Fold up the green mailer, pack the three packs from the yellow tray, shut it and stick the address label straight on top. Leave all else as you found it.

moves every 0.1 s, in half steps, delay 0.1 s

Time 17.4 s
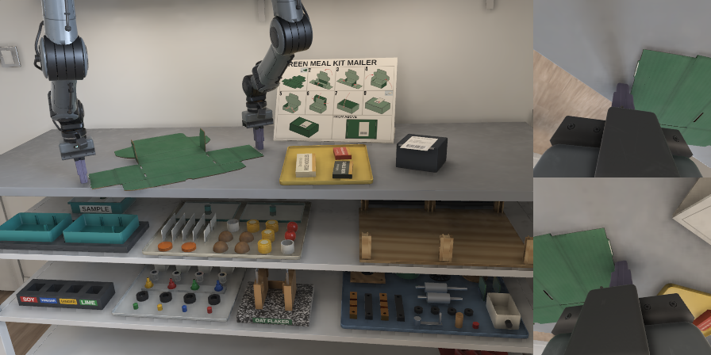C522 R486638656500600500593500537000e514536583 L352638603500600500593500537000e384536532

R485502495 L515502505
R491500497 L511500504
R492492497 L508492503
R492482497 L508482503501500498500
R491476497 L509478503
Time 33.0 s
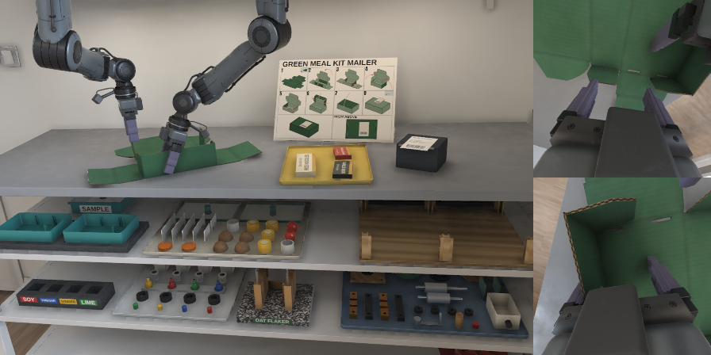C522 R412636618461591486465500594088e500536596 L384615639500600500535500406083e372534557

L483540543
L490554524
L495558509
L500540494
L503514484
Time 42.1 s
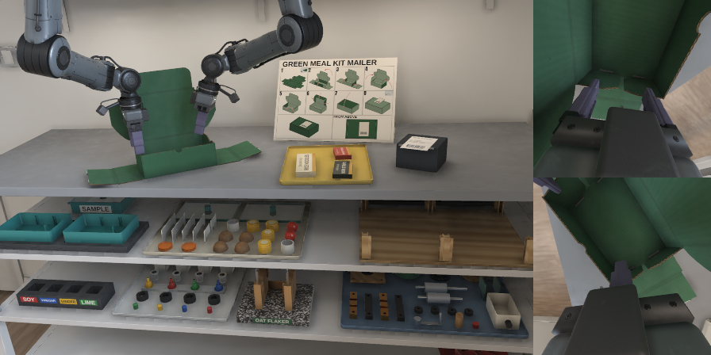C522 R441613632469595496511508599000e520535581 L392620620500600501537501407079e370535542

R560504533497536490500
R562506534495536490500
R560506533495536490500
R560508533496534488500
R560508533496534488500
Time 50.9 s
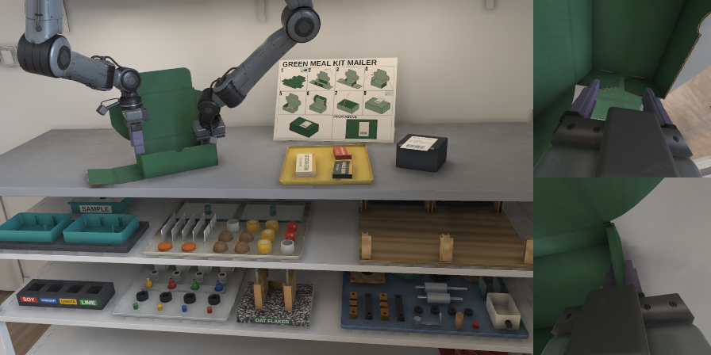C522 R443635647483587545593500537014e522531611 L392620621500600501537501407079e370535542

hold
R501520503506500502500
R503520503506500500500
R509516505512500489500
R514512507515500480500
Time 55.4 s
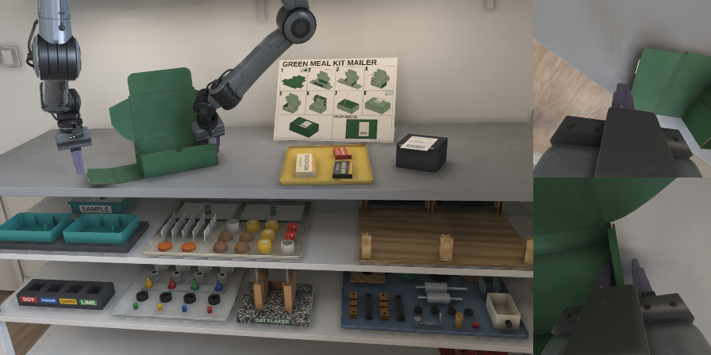C522 R445634648491586550592488537034e519532611 L351630604500600500593500537000e382536529

Le450492498
L501500503e448490499
Le446488503
L500500500501500498500e446486505
Le443482506
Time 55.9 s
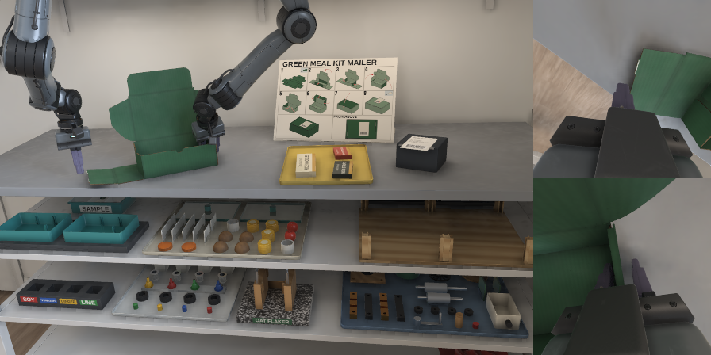C522 R444634648491586550592488537034e519532611 L351630604499600500593501537000e367533529

Le444480510
Le444478515
Le444478517
L500502500e447478520
L498518499e468486521
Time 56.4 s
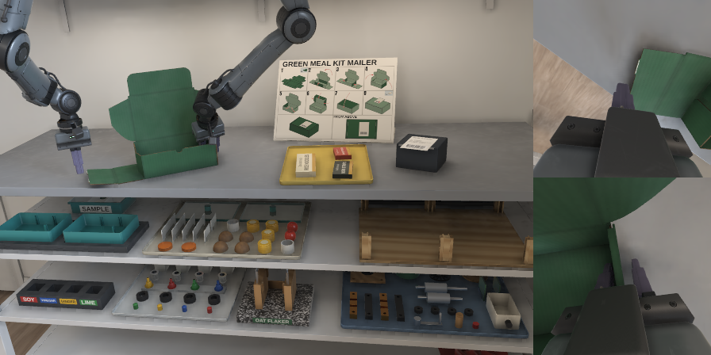C522 R444634648491586550592488537034e519532611 L350630604500600500593500537000e352528532

L498536499501502498500e493498521
L502536501504502489500e501502515
L503526503510500476500
L506514502509500480500
L512504502503500491500
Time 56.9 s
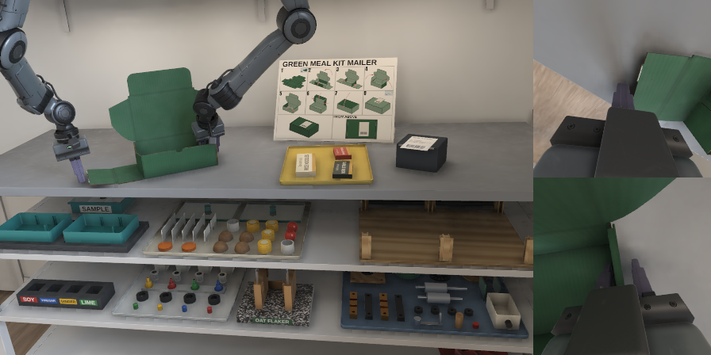C522 R444634648491586550592488537034e519532611 L350637604509600503593491536000e348526537

L517500506
L514498507501500498500
L513494506506500489500
L509486503510500476500
L510480501514500467500e482490502
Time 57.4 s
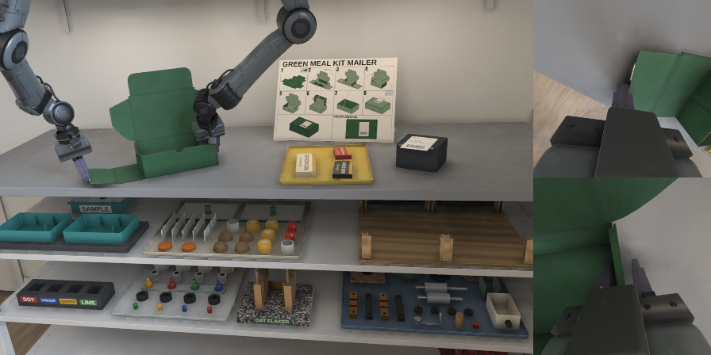C522 R445634648491586550592488537034e519532611 L354637605516598507592482536000e349527537

L511476504514500465500e480488508
L513470505513500468500
R500504500 L515468505509500474500
L519466506506500483500
L522462510
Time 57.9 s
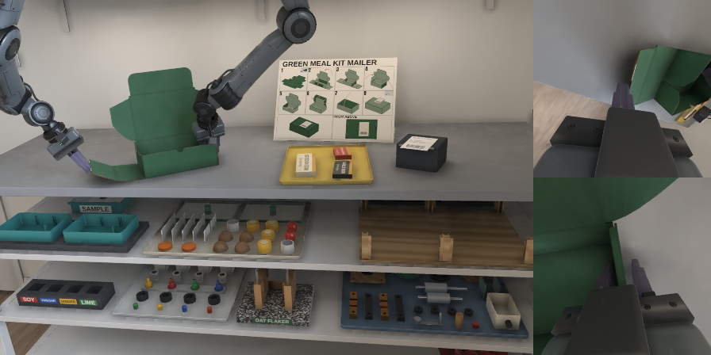C522 R445634648491586550592488537034e519532611 L357629607545587518581452532000e345524538

L530460510
L535458514
L543458517498500506500
L549458519495500515500
L558464522490500524500
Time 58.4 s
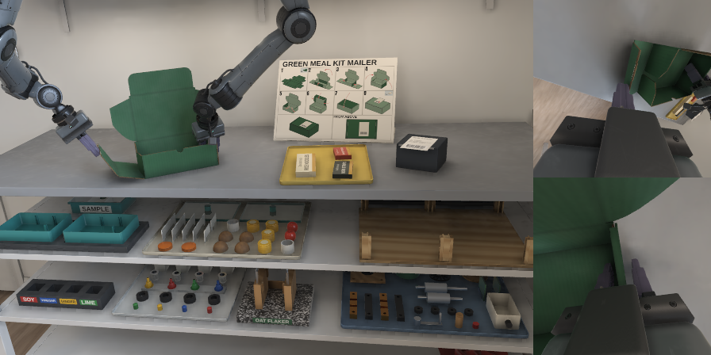C522 R444634648491586550592488537034e519532611 L366617610543589517582454532000e345524533

L564470524485500531500
L567476525486500533500
L567480525486500535520
L558486522485500537500
L548490521486500535540
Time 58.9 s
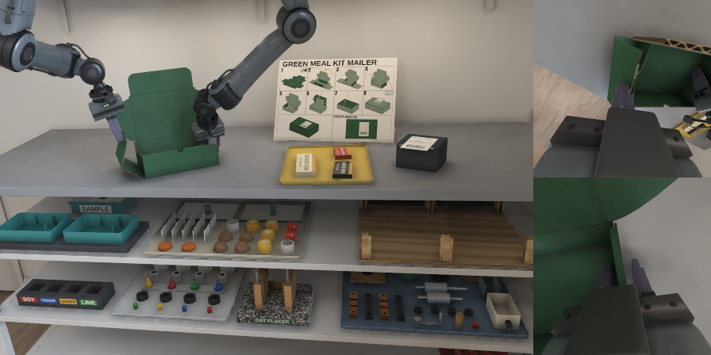C522 R445634648491586550592488537034e519532611 L383610616515599506592484536000e352529538

L536498519495500526500
L531506519506500515540
L524514517515500511540
L522516522522500510540
L516520520526500509536
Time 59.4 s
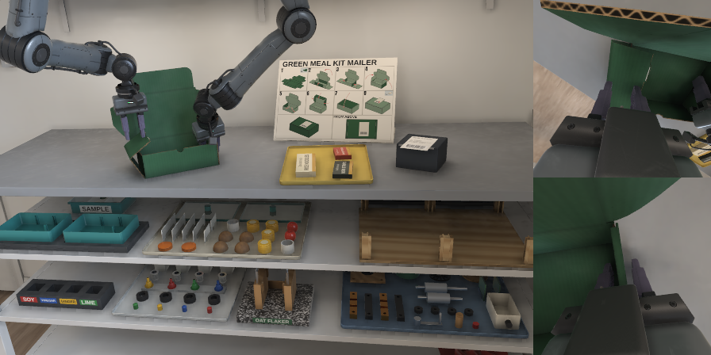C522 R445634648491586550592488537034e519532611 L392611622496599509593500537043e358531546

L509524518530500510500
L502526513530500512500
L498526512530500512500
L494528513530500510500
L489532509530500512494
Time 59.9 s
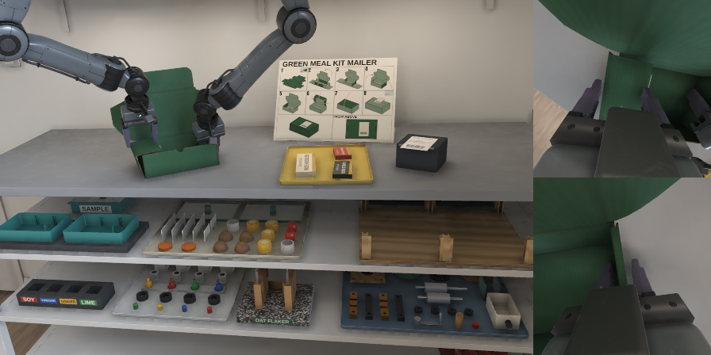C522 R445634648491586550592488537034e519532611 L394617626486592535593500537072e344524551

L487534506520502509500
L487540500509502505483
L487540500e515508511
L485544495497498503482e518510510
L485550495496498505500
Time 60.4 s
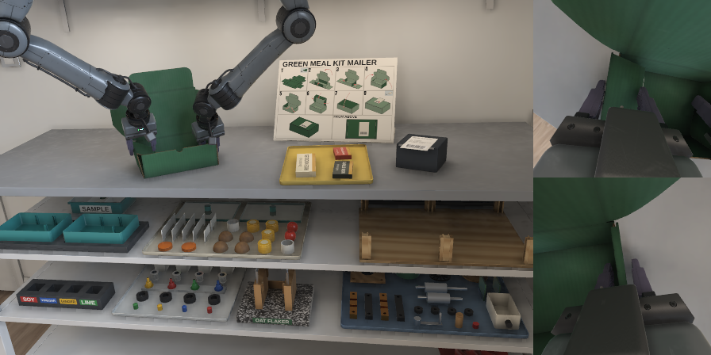C522 R444634648491586550592488537034e519532611 L393623628484586548593497536059e344522557

L492544497498498506491
L500524500
L496516499499500502491
L496508499
L495500496500500500486
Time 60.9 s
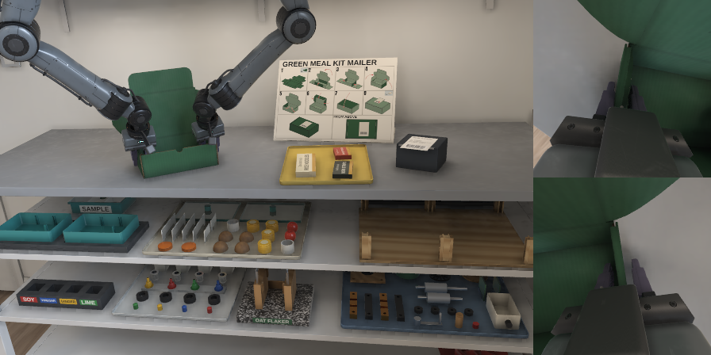C522 R444634648491586550592488537034e519532611 L391633627482586547593500536027e349525558

L491496495
L495494496500500500493
L492494497500500500493
L492494499500500500493
L492494499
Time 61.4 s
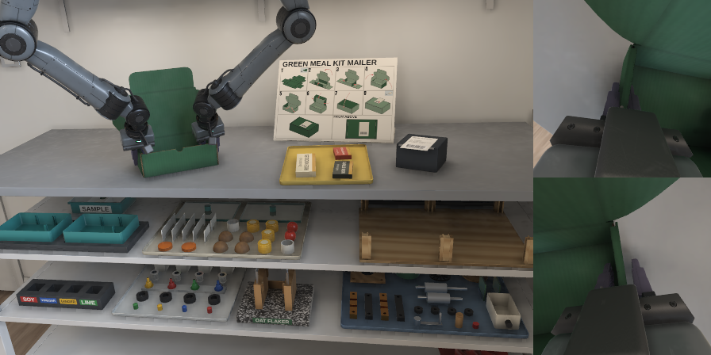C522 R444634648491586550592488537034e519532611 L390632626481586546593501536013e348525558

hold
L494496498
hold
L494498500
hold
hold
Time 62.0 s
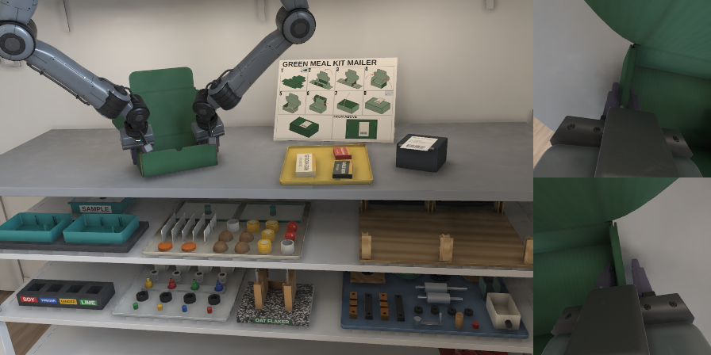C522 R444634648492586550592488536034e519532611 L389631626480586546593502536013e347524558

L496508501501500496507
L497518501
L498524499
L498524499500498500507
L499528497498498499507
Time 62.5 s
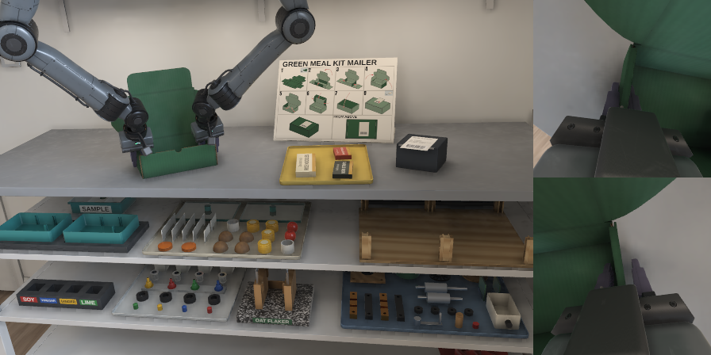C522 R444634648492586550592488536034e519532611 L389633626482586547593500536014e349525557

L499528497500500500507
L498524499
L498524499504500501520
hold
hold
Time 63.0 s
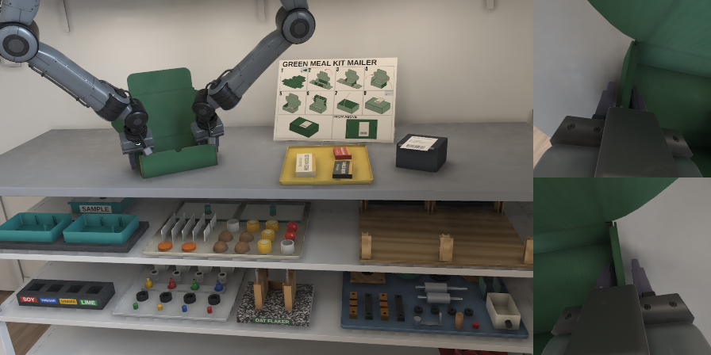C522 R444634648491586550592488537034e519532611 L389635626483588545593499536028e349525557

hold
L496520501506500506500
L488518498501500517500
L484514497497500527500e525508525
L488514498499500521500
hold
